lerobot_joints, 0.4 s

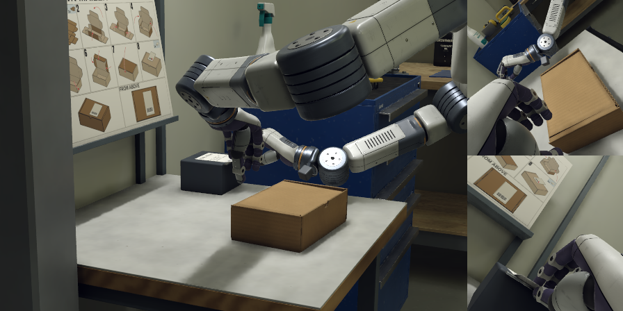R joints 17 29 -49 76 84 46 -46, 638 -209 82, 89 0 -46, 46 0 89, 0, tips 15 42 124, 22 53 125, 5 53 125, -12 52 122, -28 50 109. L joints 47 58 -64 101 111 -56 -68, 460 174 155, 0 -20 -98, 1 98 -20, 37, tips 15 -21 125, 21 -72 125, 4 -73 125, -13 -73 122, -27 -75 109. Torso joints 801. Base. Camera -64 1410 477, 40 -89 -22, -91 -41 1
{"right_j1.pos": 16.6, "right_j2.pos": 29.3, "right_j3.pos": -49.4, "right_j4.pos": 75.5, "right_j5.pos": 84.3, "right_j6.pos": 45.6, "right_j7.pos": -46.4, "right_grip.pos": 0, "right_thumb_x.pos": 15.3, "right_thumb_y.pos": 42.3, "right_thumb_z.pos": 123.9, "right_index_x.pos": 21.6, "right_index_y.pos": 52.6, "right_index_z.pos": 124.6, "right_middle_x.pos": 4.6, "right_middle_y.pos": 53.2, "right_middle_z.pos": 125.4, "right_ring_x.pos": -12.5, "right_ring_y.pos": 51.6, "right_ring_z.pos": 121.8, "right_little_x.pos": -27.7, "right_little_y.pos": 50.2, "right_little_z.pos": 109.0, "left_j1.pos": 47.0, "left_j2.pos": 57.8, "left_j3.pos": -64.3, "left_j4.pos": 100.8, "left_j5.pos": 111.1, "left_j6.pos": -56.1, "left_j7.pos": -68.1, "left_grip.pos": 38, "left_thumb_x.pos": 14.7, "left_thumb_y.pos": -20.9, "left_thumb_z.pos": 124.6, "left_index_x.pos": 20.8, "left_index_y.pos": -72.4, "left_index_z.pos": 125.3, "left_middle_x.pos": 4.1, "left_middle_y.pos": -72.5, "left_middle_z.pos": 125.0, "left_ring_x.pos": -12.8, "left_ring_y.pos": -72.9, "left_ring_z.pos": 122.0, "left_little_x.pos": -27.4, "left_little_y.pos": -75.4, "left_little_z.pos": 109.2, "t1.pos": 801.1, "forward.pos": 0.0, "left.pos": 0.0, "turn_left.pos": 0.0}

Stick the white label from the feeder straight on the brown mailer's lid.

{"right_j1.pos": 19.7, "right_j2.pos": 34.1, "right_j3.pos": -57.0, "right_j4.pos": 80.6, "right_j5.pos": 93.3, "right_j6.pos": 50.1, "right_j7.pos": -50.2, "right_grip.pos": 0, "right_thumb_x.pos": 19.1, "right_thumb_y.pos": 70.6, "right_thumb_z.pos": 109.7, "right_index_x.pos": 19.9, "right_index_y.pos": 38.8, "right_index_z.pos": 118.4, "right_middle_x.pos": 4.9, "right_middle_y.pos": 43.8, "right_middle_z.pos": 120.7, "right_ring_x.pos": -11.5, "right_ring_y.pos": 45.4, "right_ring_z.pos": 119.1, "right_little_x.pos": -27.8, "right_little_y.pos": 50.1, "right_little_z.pos": 109.0, "left_j1.pos": 47.0, "left_j2.pos": 57.9, "left_j3.pos": -64.3, "left_j4.pos": 101.1, "left_j5.pos": 111.1, "left_j6.pos": -56.1, "left_j7.pos": -67.9, "left_grip.pos": 38, "left_thumb_x.pos": 15.0, "left_thumb_y.pos": -21.3, "left_thumb_z.pos": 125.0, "left_index_x.pos": 20.8, "left_index_y.pos": -73.1, "left_index_z.pos": 125.3, "left_middle_x.pos": 4.7, "left_middle_y.pos": -72.8, "left_middle_z.pos": 125.0, "left_ring_x.pos": -12.8, "left_ring_y.pos": -72.8, "left_ring_z.pos": 122.0, "left_little_x.pos": -27.5, "left_little_y.pos": -75.2, "left_little_z.pos": 109.2, "t1.pos": 800.6, "forward.pos": 0.0, "left.pos": 0.1, "turn_left.pos": 0.0}
